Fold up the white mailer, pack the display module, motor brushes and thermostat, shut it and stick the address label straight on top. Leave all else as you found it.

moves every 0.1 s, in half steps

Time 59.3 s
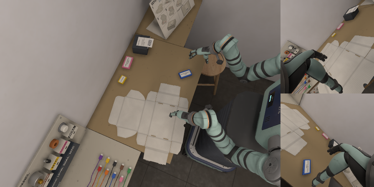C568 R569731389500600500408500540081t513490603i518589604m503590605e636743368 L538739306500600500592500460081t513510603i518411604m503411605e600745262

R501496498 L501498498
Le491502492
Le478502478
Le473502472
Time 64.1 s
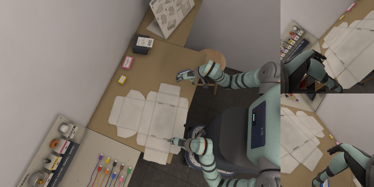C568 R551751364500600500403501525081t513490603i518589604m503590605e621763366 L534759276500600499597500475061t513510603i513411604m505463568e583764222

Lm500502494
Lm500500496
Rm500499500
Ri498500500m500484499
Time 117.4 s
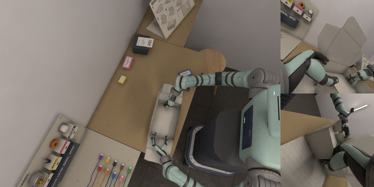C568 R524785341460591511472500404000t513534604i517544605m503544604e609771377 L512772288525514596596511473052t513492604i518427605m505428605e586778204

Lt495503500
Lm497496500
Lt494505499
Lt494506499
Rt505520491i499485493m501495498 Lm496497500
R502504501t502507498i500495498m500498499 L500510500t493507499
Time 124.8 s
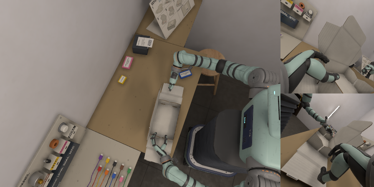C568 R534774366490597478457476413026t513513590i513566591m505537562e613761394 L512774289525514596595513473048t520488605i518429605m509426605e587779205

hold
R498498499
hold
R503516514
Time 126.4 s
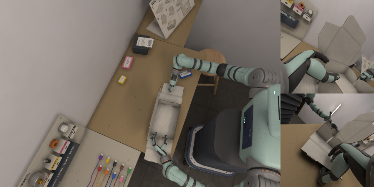C568 R535789370490597478457476413027t513512590i513566591m505537562e615766389 L512774289525514596595513473048t520488605i518429605m509426605e586779205

R497500493 L501516498
hold
hold
R498496499
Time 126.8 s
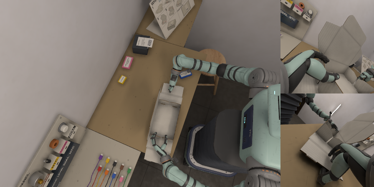C568 R535789369490597478457476413027t513512590i513566591m505537562e615766389 L512774289525514596595513473047t520488605i518429605m509426605e587779205

R498490499
R499484497
R498478496
R497472493
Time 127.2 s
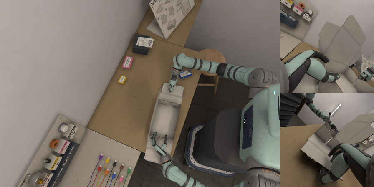C568 R535786369490597478457476413027t513512590i513566591m505537562e615765390 L512774289525514596595513473047t520488605i518429605m509426605e587779205

R496468491
R494468487
R493468484
R493470484
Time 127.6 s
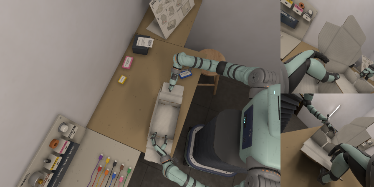C568 R534780367490597478457476413027t513512590i513566591m505537562e614763392 L512774289525514596595513473048t520488605i518429605m509426605e587779205

R492474481
R492478479
R492480479t500501500e487500494
R498484496
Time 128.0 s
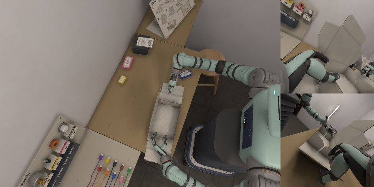C568 R533775363490597478457476413027t513511590i513566591m505537562e612762392 L512774289525514596595513473048t520488605i519429605m509426605e587779205

R504490524
R507496530
R504498516
hold
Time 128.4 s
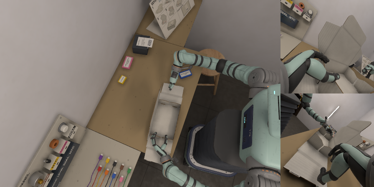C568 R534774367490597478457476413026t513512591i513566591m505537562e613761394 L512774289525514596595513473048t520488605i519429605m509426605e587779205

L499514497
hold
hold
hold
R498500499
hold
R498500499
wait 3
Rt500498503i500503504m500500503
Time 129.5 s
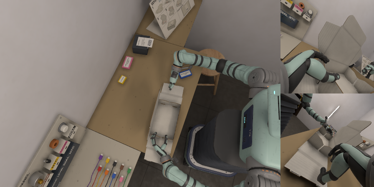C568 R534774367490597478457476413026t513512591i513566592m505537562e613761394 L512774289525514596595513473048t520488605i519429605m509426605e587779205

Rt501493510i501510511m500501517
Rt501485513i502518512m499518535
Rt498481510i503516509m498546539
Rt499485504i504512502m499546526
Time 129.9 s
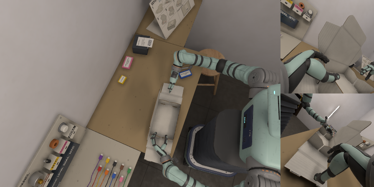C568 R534774367490597478457476413065t513496604i515586605m503562602e613761394 L512774289525514596595513473048t520488605i519429605m509426605e587779205

Rt499491500m500534509
Rt500496499m500518500
hold
hold
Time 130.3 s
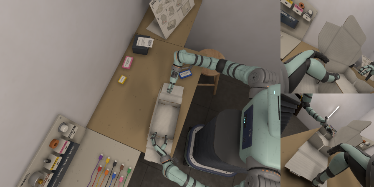C568 R534774367490597478457476413081t513490603i517586605m503589605e613761394 L512774289525514596595513473048t520488605i519429605m509426605e587779205

Rm500502500
hold
R501504505497498501500t500509501i500497500m500495500
R509514520493498503500t500515501i500491500m500489500
R514522527490498505500t500515501i500491500m500488500
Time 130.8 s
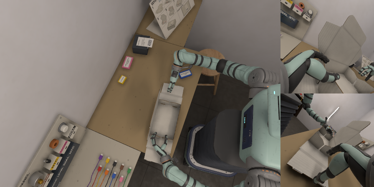C568 R535776369489596475458473413073t513497604i517581607m503585605e614762394 L512774289525514596595513473048t520488605i519429605m509426605e587779205

R516524528487496506500t500507500m500488500
R513524522488496504500t500505500i501495499m500495500
R505524510493498503500i501498500m500495500
R500522500i500497500m500497500
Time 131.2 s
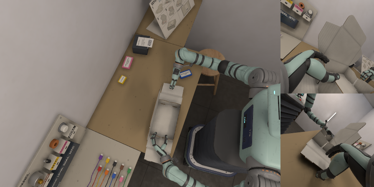C568 R538781374486594467461465415055t513506604i518573606m503574605e618764393 L512774289525514596595513473048t520488605i519429605m509426605e587779205

R498520492t500506500i500499500m500498500
R495514485500500500500t500501500i500500499m500499500
R492506479t500499500i500499500
R489500475t500498500e491510483
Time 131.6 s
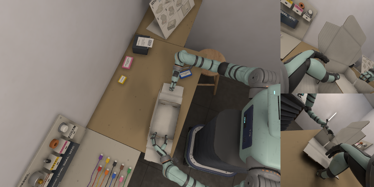C568 R537784372486593467461464415051t513509604i518572605m503572605e618766391 L512774289525514596595513473048t520488605i519429605m509426605e587779205

R491498476t500499500i500499500
R494494480
R495484485 L499516497
R494474487
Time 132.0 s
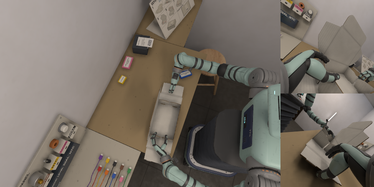C568 R536783367486593467462465415053t513506604i518571605m503572605e617766389 L512774289525514596595513473048t520488605i519429605m509426605e587779205

R491468480
R490460470
R486450461
R482444452
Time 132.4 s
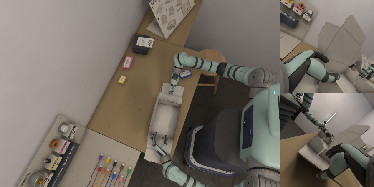C568 R534774362486594467462465415054t512505604i518571605m503572605e614764390 L512774289525514596595513473048t521489605i519429605m509426605e587779205

R480442444t501503500e468492495
R477444433
R475452424t501505500
R475464422
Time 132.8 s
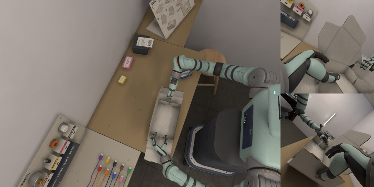C568 R530763348486594468462465415054t513505604i518571605m503572605e606762389 L512774289525514596595513473049t521489605i519429605m509426605e587779205

R473478421t501505501e459504468
R474492423e464510459
R478504428e472512457
R490502462
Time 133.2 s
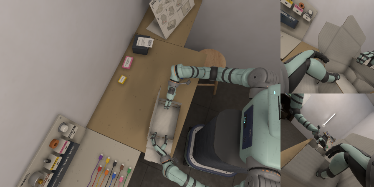C568 R525760331487594468462465415052t513507605i518571605m503572605e598763381 L512774289525514596595513473049t521489605i519429605m509426605e587779205

R512482519499496502500t500503500
R527468560498494499500
R531468580
R529476583500498500500e534478548
